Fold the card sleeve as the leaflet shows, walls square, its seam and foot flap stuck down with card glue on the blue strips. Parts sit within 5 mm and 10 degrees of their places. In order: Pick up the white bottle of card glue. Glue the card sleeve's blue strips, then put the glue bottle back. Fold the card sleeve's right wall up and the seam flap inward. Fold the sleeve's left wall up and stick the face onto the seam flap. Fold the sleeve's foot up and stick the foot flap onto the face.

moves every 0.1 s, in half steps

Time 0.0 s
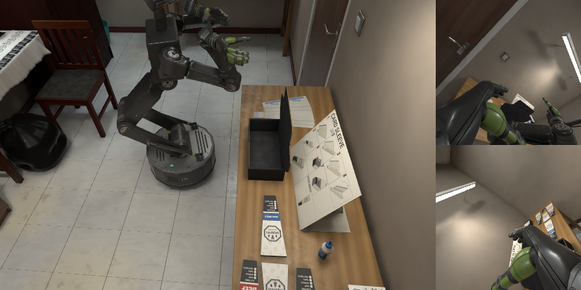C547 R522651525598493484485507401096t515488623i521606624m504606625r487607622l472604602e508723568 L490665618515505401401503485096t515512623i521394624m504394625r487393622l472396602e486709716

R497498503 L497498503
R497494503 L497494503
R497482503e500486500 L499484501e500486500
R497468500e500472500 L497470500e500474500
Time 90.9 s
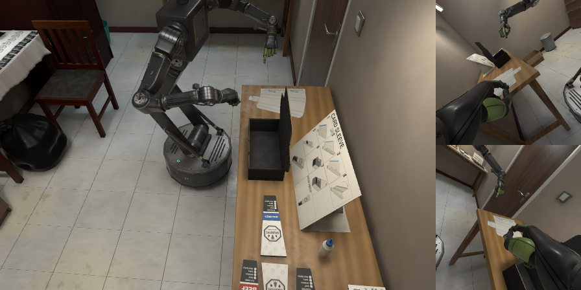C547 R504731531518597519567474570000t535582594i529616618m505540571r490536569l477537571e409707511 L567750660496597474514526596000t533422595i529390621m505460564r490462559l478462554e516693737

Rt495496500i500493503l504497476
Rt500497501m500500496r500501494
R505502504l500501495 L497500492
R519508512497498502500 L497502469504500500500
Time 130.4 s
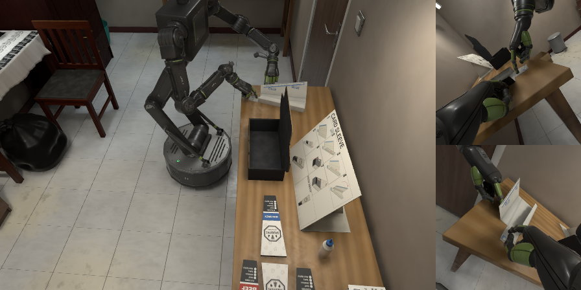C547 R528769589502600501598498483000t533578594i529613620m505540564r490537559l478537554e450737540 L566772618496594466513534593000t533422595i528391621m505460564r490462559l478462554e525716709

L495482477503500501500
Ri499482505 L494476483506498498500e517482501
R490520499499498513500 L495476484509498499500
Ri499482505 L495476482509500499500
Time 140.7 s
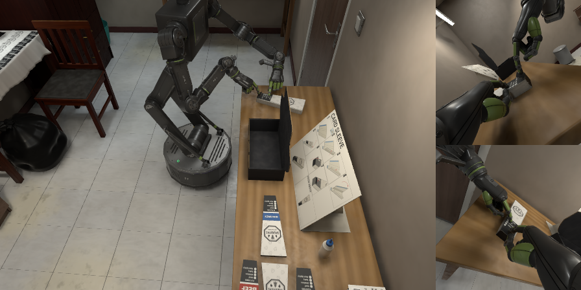C547 R531760588504600499595496470000t533578594i529611621m505540564r490537559l478537554e456738543 L569769598490587452517549585000t533422595i529389621m505460564r490462559l478462554e529720690

R516496495507500526500i499498501 Li497528505
R513498494507500526500
R508500497506500517500 Li497527505
R502506499
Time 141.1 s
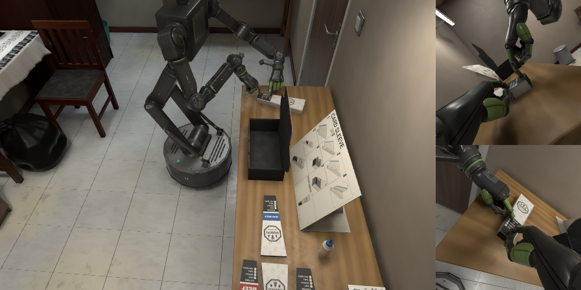C547 R533758587488599505595513471000t533578594i528608622m505540564r490537559l478537554e463736545 L569769598490587452517549585000t533422595i529390621m505460564r490462559l478462554e529720690

Ri500501500
R497510499i500502500
Ri501502500
Ri501502499 Li497527506
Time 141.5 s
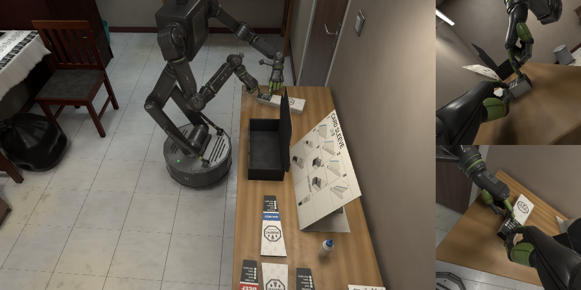C547 R533758587489599505595512471000t533578594i528608622m505540564r490537559l478537554e462737545 L569769598490587452517549585000t533422595i529390621m505460564r490462559l478462554e529720690

Ri501502499
Ri501503499 L500522507
L499520506
Li497528505
Ri501503499
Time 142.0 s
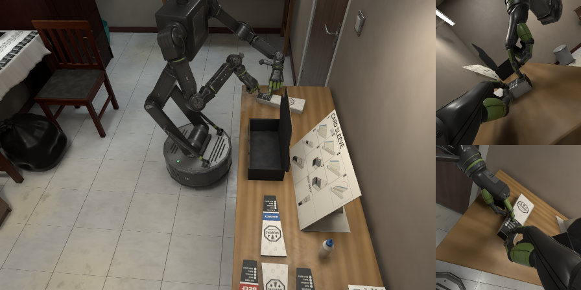C547 R533759587489599505595512471000t533578594i529609622m505540564r490537559l478537554e462737545 L569769598490587452517549585000t533422595i528391622m505460564r490462559l478462554e529720690

Ri501503498 Li498527505
Ri501504498 Li498526505
Ri501503498
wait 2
Li498525504
Ri500501500
hold
Ri500500501 L500522507i498524505
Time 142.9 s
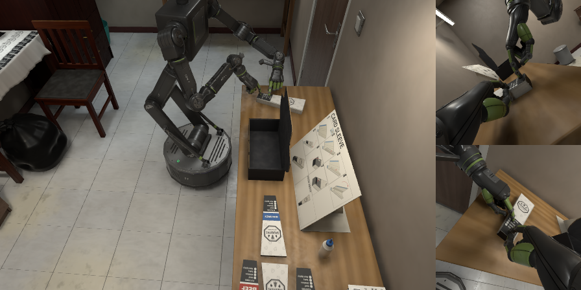C547 R533759587488599505595513471000t533578594i529611621m505540564r490537559l478537554e462737545 L569769598490587452517549585000t533422595i529391621m505460564r490462559l478462554e529720690

hold
hold
Ri500501499
Ri501502499
Ri500501499 Li498524505
hold
hold
Ri500499500
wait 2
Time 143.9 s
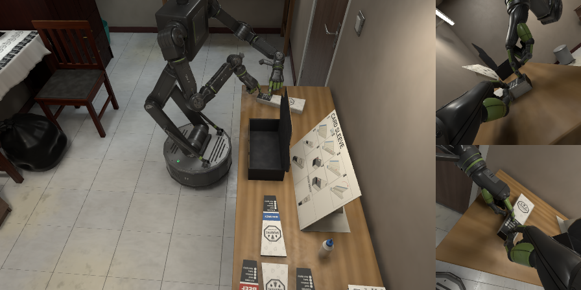C547 R533759587488599505595512471000t533578594i529611621m505540564r490537559l478537554e462737545 L569769598490587452517549586000t533422595i529390621m505460564r490462559l478462554e529720691

Ri500499501
Ri500498501
hold
Ri500499501
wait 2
Ri499499501
Ri499499500 L498516504
Ri499500500 L498512501
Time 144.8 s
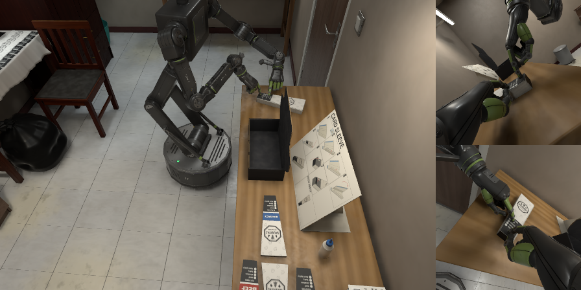C547 R533759587489599505595512471000t533578594i529610622m505540564r490537559l478537554e462737545 L569769598490587452517549586000t533422595i529391622m505460564r490462559l478462554e529720691

L497508499i498523505
Ri500499500 L496506498
L496504498i498519504
L497504499i498518503
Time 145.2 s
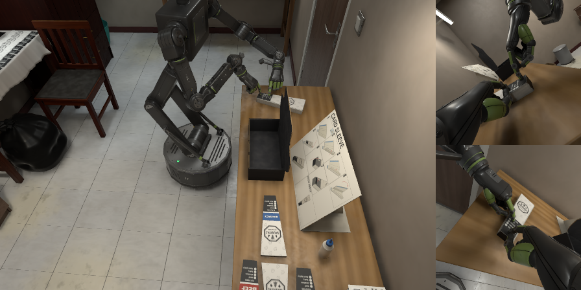C547 R533759587489599505595512471000t533578594i529610621m505540564r490537559l478537554e462737545 L568767597490588453517548586000t533422595i528397624m505460564r490462559l478462554e529719691

L497502499i498517503
L498500501i499515503
L501484513i499513502
L506464532i499510501
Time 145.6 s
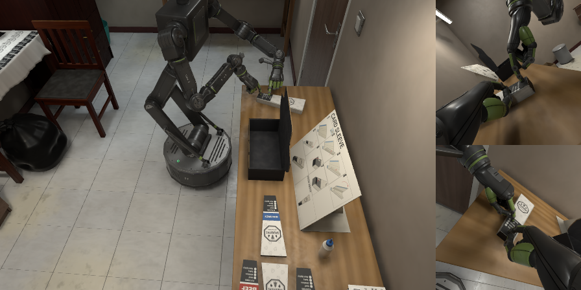C547 R533759587489599505595512471000t533578594i529610621m505540564r490537559l478537554e462737545 L568765597491589455518546587000t533422595i527406626m505460564r490462559l478462554e530718692

L509448551506500498500i500504500
L511442562508500497500i501490498
L513442572511500498500i501485497
L515442576511502498500i501486497e507452560
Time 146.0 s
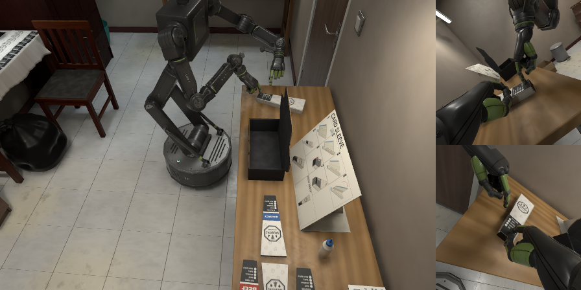C547 R533759587489599505595512471000t533578594i529610621m505540564r490537559l478537554e462737545 L571754610492591460518541589000t533422595i528403625m505460564r490462559l478462554e531711705

L516442578511502498500i501488497
L515446576511500498500
Ri500500501 L507466548507500500500
L501486516
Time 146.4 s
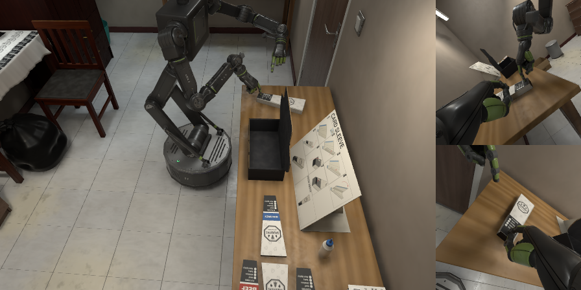C547 R533759588489599505595512471000t533578594i528610621m505540564r490537559l478537554e462736545 L574744626493594466519535592000t533422595i529391622m505460564r490462559l478462554e531703715

hold
Ri500501500
hold
R496508498
Ri501500500
Ri501501499 L499498498
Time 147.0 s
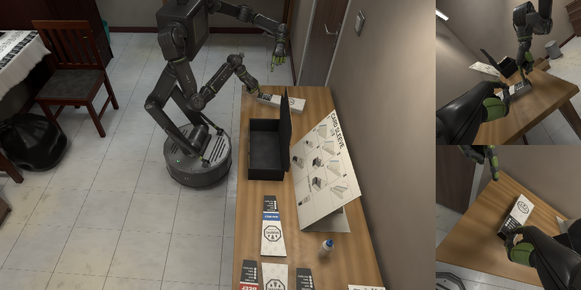C547 R533759588489599505595512471000t533578594i528610622m505540564r490537559l478537554e462736545 L574744626493594466519535592000t533422595i529391622m505460564r490462559l478462554e531703715

hold
hold
hold
Ri500500499
hold
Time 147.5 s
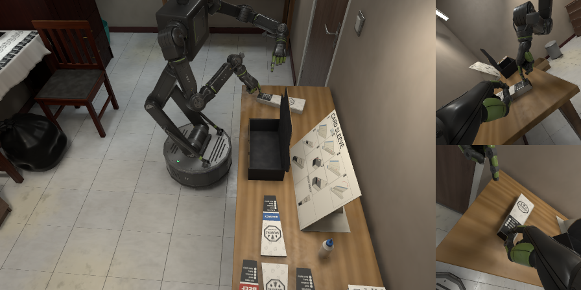C547 R533759587488599505595512471000t533578594i529610621m505540564r490537559l478537554e462736545 L574744626493594466519535592000t533422595i529391622m505460564r490462559l478462554e531703715

Ri500499500
hold
hold
Ri500498501
hold
hold
hold
hold
hold
hold
Ri500498501
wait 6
Ri499498501
hold
Ri499497502
hold
hold
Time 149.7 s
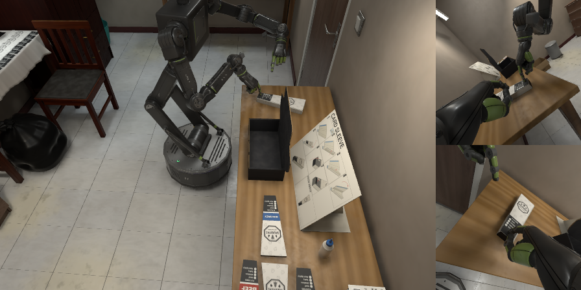C547 R534759588489599505595512471000t533578594i529610622m505540564r490537559l478537554e462736545 L574744626493594466519535592000t533422595i529391622m505460564r490462559l478462554e531703715

Ri500497501
Ri500496501
hold
Ri500498500
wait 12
Ri500497502
hold
hold
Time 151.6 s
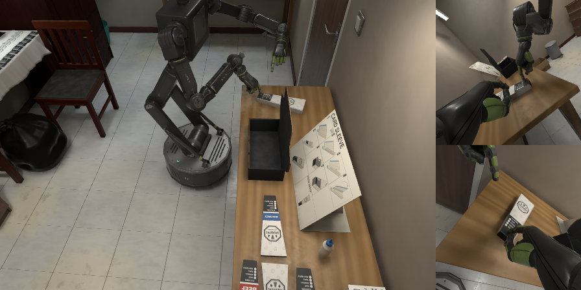C547 R534759587489599505595512471000t533578594i529610622m505540564r490537559l478537554e462736545 L574744626493594466519535592000t533422595i529391622m505460564r490462559l478462554e531703715

Ri500498501
Ri500499500
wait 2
Ri499498501
R497504499i499497501
R499498498
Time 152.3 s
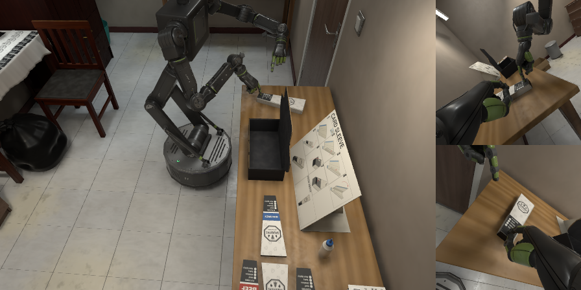C547 R534758587488599505595513471000t533578594i529610622m505540564r490537559l478537554e462736545 L574744626493594466519535592000t533422595i529391622m505460564r490462559l478462554e531703715

R502494499i500498500
R504490500i500498500
R502488499
Ri500502500
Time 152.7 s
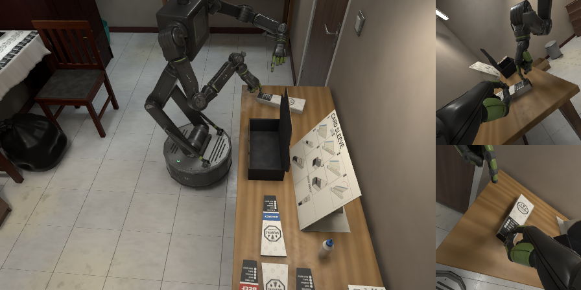C547 R534757587487599505595514471000t533578594i528607622m505540564r490537559l478537554e464736546 L574744626493594466519535592000t533422595i529391622m505460564r490462559l478462554e531703715

hold
hold
R496482500498500497500
R493464500497500492500e512494493
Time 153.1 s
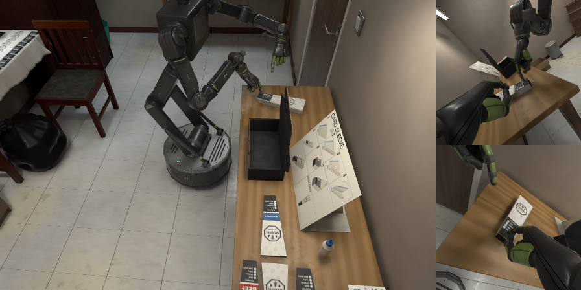C547 R534754588488599504595512470000t533578594i529610622m505540564r490537559l478537554e465736546 L574744626493594466519535592000t533422595i529391622m505460564r490462559l478462554e531703715

R490450492497498488500
R487442475497494488500
R484440451496490486500
R481442432498484485500
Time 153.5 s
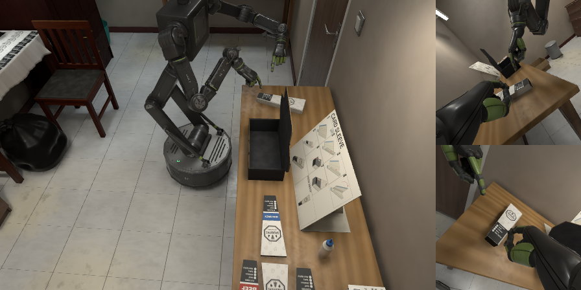C547 R532744582497600501597503474000t533578594i529610622m505540564r490537559l478537554e465733540 L574744626493594466519535592000t533422595i529391622m505460564r490462559l478462554e531703715

R479444421498482485500 L497498499502500499500
R480446420498482485500
R482452431496484486500
R486464447498488489500
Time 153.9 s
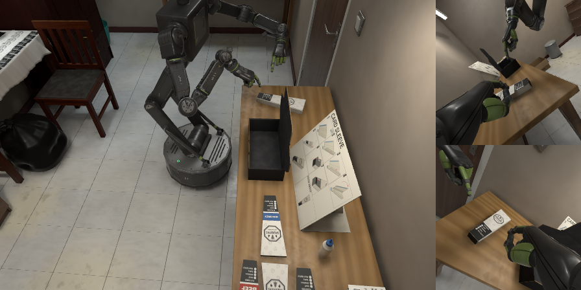C547 R529732565509600499599491488000t533578594i528610622m505540564r490537559l478537554e454727524 L574744626493594467519534592000t533422595i529391622m505460564r490462559l478462554e531703715

R492480472498494494500
R497492492
R500498500500500500500
hold
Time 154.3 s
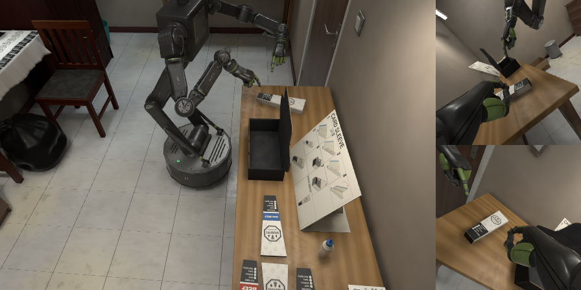C547 R528730563511599499599489490000t533578594i528610622m505540564r490537559l478537554e451724520 L574744626493594467519534592000t533422595i529391622m505460564r490462559l478462554e531703715

hold
hold
hold
hold
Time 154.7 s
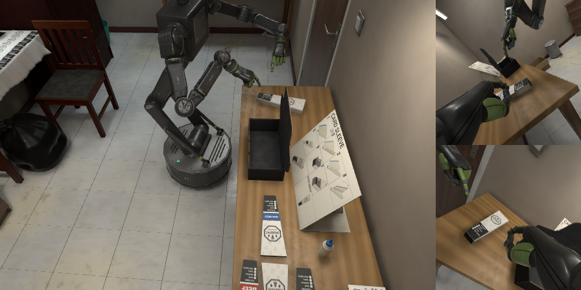C547 R528730563510599499599489490000t533578594i528610622m505540564r490537559l478537554e451724520 L574744626493594467519534592000t533422595i529391622m505460564r490462559l478462554e531703715

hold
hold
hold
hold
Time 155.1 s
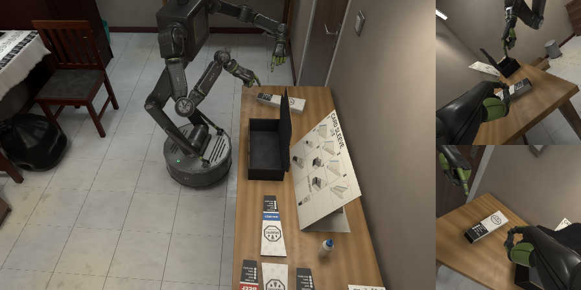C547 R528730563510599499599490490000t533578594i528610622m505540564r490537559l478537554e451724520 L574744626493594467519534592000t533422595i529391622m505460564r490462559l478462554e531703715

done
